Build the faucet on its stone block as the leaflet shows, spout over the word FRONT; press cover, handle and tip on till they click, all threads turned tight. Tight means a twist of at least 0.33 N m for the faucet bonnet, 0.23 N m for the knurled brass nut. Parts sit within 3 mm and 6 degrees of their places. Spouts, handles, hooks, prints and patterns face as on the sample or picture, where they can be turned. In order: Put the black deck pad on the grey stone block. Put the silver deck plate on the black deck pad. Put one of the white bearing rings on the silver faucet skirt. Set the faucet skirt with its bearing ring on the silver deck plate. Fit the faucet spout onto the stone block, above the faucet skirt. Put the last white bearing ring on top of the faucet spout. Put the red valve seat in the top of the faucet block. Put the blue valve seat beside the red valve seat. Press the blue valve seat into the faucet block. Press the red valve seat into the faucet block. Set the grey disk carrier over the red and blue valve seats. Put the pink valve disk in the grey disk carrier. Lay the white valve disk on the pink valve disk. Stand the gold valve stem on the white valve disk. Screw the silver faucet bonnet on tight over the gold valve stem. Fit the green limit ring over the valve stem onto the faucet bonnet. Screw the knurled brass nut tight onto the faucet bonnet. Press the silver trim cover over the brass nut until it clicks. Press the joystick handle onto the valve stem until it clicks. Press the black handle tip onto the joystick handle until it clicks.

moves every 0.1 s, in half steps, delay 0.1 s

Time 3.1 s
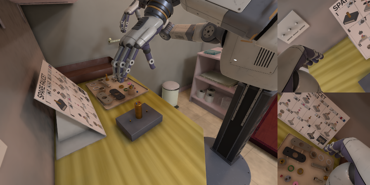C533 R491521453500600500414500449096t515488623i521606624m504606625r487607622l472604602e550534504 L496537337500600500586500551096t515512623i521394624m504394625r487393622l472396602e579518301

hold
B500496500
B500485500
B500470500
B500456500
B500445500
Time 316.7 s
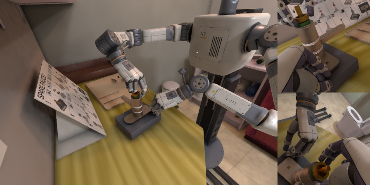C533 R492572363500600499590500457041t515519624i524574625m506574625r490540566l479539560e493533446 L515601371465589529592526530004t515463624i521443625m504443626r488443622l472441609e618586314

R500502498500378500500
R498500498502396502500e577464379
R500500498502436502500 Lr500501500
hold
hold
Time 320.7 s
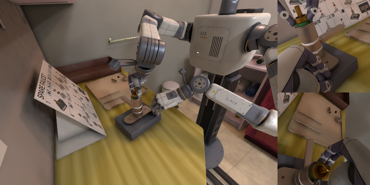C533 R493573363500600500470500595027t514525624i524567626m505566625r490543556l478541551e512513419 L516601371465589529592526530004t515463624i521443625m504443626r487441622l472441609e619586314

Rt506528490i498484495
R496500500
Rt506529490 Lr500503500
R496500500t506530490
R498502500500500500500
Lr500504499
hold
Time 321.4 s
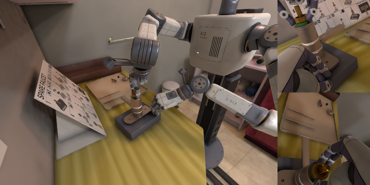C533 R493573363499600500478500598027t514525624i524568626m505566625r490543556l478541551e515513417 L515601371465589529592526530004t515463624i521443625m504443626r488441622l472441609e619586314

Lr500505499
R498500500502498498500t504519495i498490497m500493498
R496500500502490496500t501503500i500498500m500499500 L502514500r500505499
R496500500502474496500t500498500i500502500m500502500e487502513 L502516500
R496502500502446496500t500497500i500504500m500504500e469506529 Lr500506499
R498502500502418498500t500494500i500507500m500507500r500499501l500499501e452516548 L502518500
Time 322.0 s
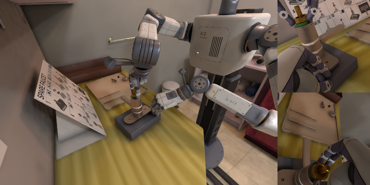C533 R493573363500600500472500596030t514523625i524569626m505567625r490543556l478541551e514513418 L515601371465589529592526530004t515463624i521443625m504443626r487441622l472441609e619586314

R498500498500398498500i500505500m501507500r500499502l500499504
R500498498500390498500t501498500m501504500r500498506l500499503 L502518500r500506498
R500498498500386500500r500499504l501499506
R500502500500386500500i500499500r500497504l501499504
R500502500500386498500t500501500r500498503l501499504
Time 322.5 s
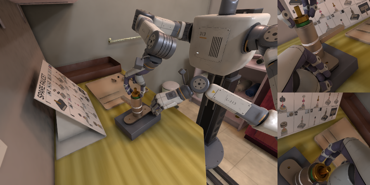C533 R492572363501600500411501546041t515518624i524575626m506575625r490541561l478540556e503511432 L515601371464589529592527530004t515463624i521443625m504443626r487442621l472441609e619586314

R498500500500386498500r500499503
R500500500500386498500
R500500498500386498500r500501502e464512598
R500502498500384498500 Lr501505500
R498502498498388498500e475524583
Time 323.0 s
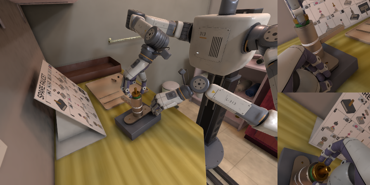C533 R493572363501600501410501456040t515519624i524574626m506575625r490539565l479539559e493511454 L515601371464589529592527530004t515463624i521443625m504443626r487443621l472441609e619586314

R498504500498392498500
R496502500498398498500r500500501 Lr500504499
R496502498500402498500
R496502496500406496500
R498502498500408496500e496542492 Lr499503500
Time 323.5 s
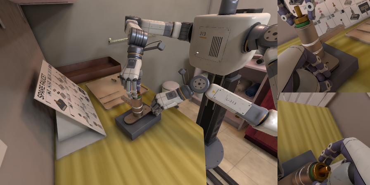C533 R493572363500600501477501403040t515519624i524574626m506575625r490540566l479539560e489519468 L515601371464589529592527530004t515463624i521443625m504443626r488444621l472441609e619586314

R498502498498408498500
R498500498498406500500
R498502498498400500500e505542436 Lr500502500
R498502498500390498500 Le508498502
R498502496500384498500
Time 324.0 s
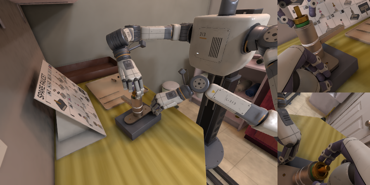C533 R492572363500600501550501414040t515519624i524574626m506575625r490540566l479539560e488529462 L515601371465589529592527530004t515463624i521443625m504443626r487444621l472441609e618586314

R500504498500382498500e541508378 Le502508500
R498500496498384500500 Lr500501501
R498500498498390500500
R500500498500426500500
R500500500502466500500
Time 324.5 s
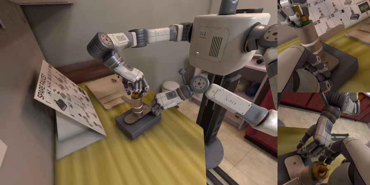C533 R492572363501600500599499489040t515519624i524574626m506575625r490540566l479539560e498531434 L515601371465589529592527530004t515463624i521443625m504443626r488444621l472441609e619586314

Lr499501501
hold
Lr499500501
L502518498
R498502496t500506500i500493500m500494500
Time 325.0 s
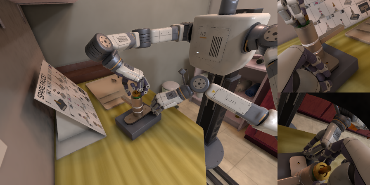C533 R492572363502600500600498504040t515519624i524574626m506575625r490540566l479539560e501531429 L515601371465589529592527530004t515463624i521443625m504443626r487444621l472441609e619586314

R500502494500500502500t500511500m500489500
R500502494498500504500t500507500i500493499m500490500 Lr499499501
Rt500500499i499496499m500499500
R498504496500508502500t501514496i498491498m499495497r500501499l500500499
R496504494500542500500t502528491i498486496m499488495r500500497l501500497e472500545 Lr500500501
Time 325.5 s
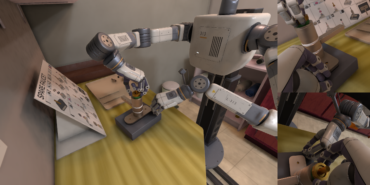C533 R493572363500600500600500504030t515524625i524569626m507569626r490540566l479539560e501531429 L515601371465589529592527530004t515463624i521443625m504443626r487443621l472441609e619586314

R496504494500582500500t503537486i497480494m499483493
R496504496498610500500r500500497l501501497
R498504496498618500500t502535485i497480493r500500497l501500497e449504630
R498504496498618500500r500500497l500500498
R498504494498616500500r500500497l500500498
